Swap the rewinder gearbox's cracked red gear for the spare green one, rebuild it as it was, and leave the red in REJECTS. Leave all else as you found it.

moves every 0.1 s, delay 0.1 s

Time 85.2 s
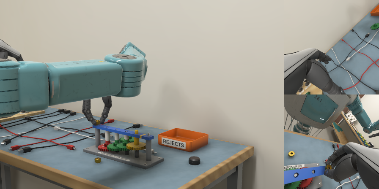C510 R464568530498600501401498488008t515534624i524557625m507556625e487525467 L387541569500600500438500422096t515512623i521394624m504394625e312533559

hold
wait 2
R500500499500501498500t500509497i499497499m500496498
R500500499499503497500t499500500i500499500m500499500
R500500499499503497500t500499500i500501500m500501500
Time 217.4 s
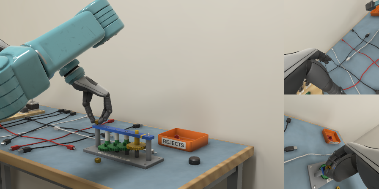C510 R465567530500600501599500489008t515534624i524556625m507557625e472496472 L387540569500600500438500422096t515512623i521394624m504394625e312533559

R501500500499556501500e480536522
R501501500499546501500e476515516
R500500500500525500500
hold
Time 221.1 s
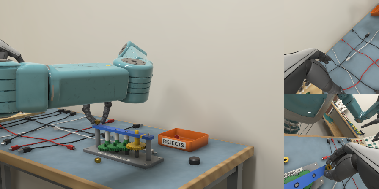C510 R465567530499600500400499503013t515532625i524561626m506561625e492528461 L387541569500600500438500422096t515512623i521394624m504394625e312533559

R501500500500504499500t500503499i500499499m500499499
R501500500500533499500t501510496i499496498m500495498e526500470
R501500499500551499500t501516494i498492497m499492497
R500499499501557500500t502518493i498490497m499491497
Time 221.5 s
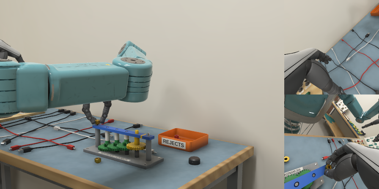C510 R465567530500600500402500520009t515535624i524560625m506560624e492527462 L387541569500600500438500422096t515512623i521394624m504394625e312533559

R499499500501555501500t502516494e525491457
R499498500501551501500m500493497
R499498500501547501500
R499499500501546501500
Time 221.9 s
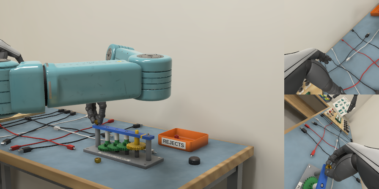C510 R465567529501600499444501583008t515536624i524559625m506558624e502524445 L387540569500600500438500422096t515512623i521394624m504394625e312533559

R499499500501546501500
R499499501500548501500
R499499501500551501500
R499499501500554501500
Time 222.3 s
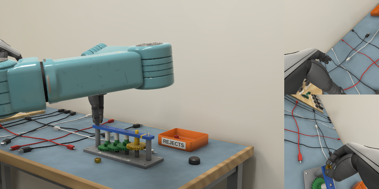C510 R465567529500600499508501600008t514536624i524559625m506558624e503518443 L387540569500600500438500422096t515512623i521394624m504394625e312533559

R499499501500557501500
R500499501500558500500
R500499502500559500500e468495543
R500500501499559500500e462486542
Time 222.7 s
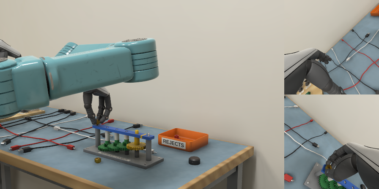C510 R464567530499600500577500563008t514536624i524558625m506558624e495516456 L387540569500600500438500422096t515512623i521394624m504394625e312533559

R500500501499558500500t504517494e457474538
R501500501499558499500e454471533
R501499501499559500500e457487530
R502499501500559500500
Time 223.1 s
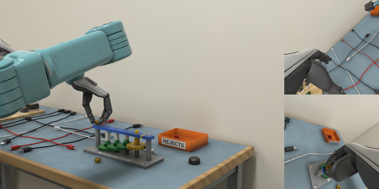C510 R464567530500600500599500486008t514535624i524558625m506558624e479507471 L387540569500600500438500422096t515512623i521394624m504394625e312533559

R502500500499559500500e465512524
R501500500499550500500e467504518
R501499500500529500500
hold
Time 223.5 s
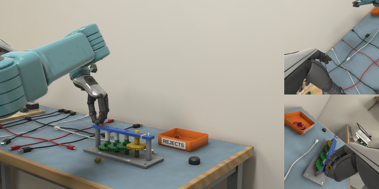C510 R464567530501600500564500423008t514535624i524558625m506558624e465509481 L387540569500600500438500422096t515512623i521394624m504394625e312533559

Rt506517494
hold
R500500500500500500500
hold
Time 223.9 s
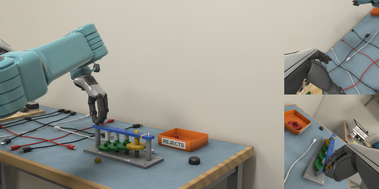C510 R464567530501600501561500421008t515535624i524558625m506558624e464509481 L387541569500600500438500422096t515512623i521394624m504394625e312533559

hold
hold
R501500500t504516494i498493497
R501500500499499501500t502508498i499497499m500497499
Rt500499500i501500500m500501500
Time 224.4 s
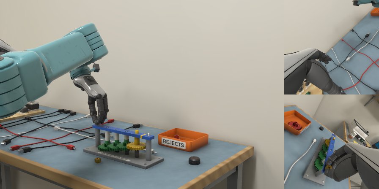C510 R464567530501600501561500421008t515535624i524558625m506558624e464509481 L387540569500600500438500422096t515512623i521394624m504394625e312533559

R501499500499498501500i500501500
R501500499499494501500t500499500i500502500m500502500
R500501499499476501500t500499500i500503500m500502500e517502492
R500500500499456501500t501498500i500504500m500503500e528499485
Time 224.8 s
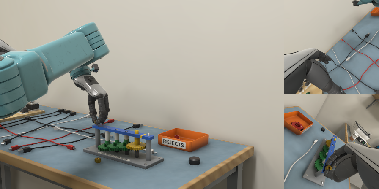C510 R465567530501600500567500426013t514532624i524560625m506561624e464509481 L387541569500600500438500422096t515512623i521394624m504394625e312533559

R500499500500445501500t500496500m500504500e531487479
R499499499500443500500t500497499i500502500m500502500
R498500498499443500500e531482471
R499500499499443500500t500499500i500502500
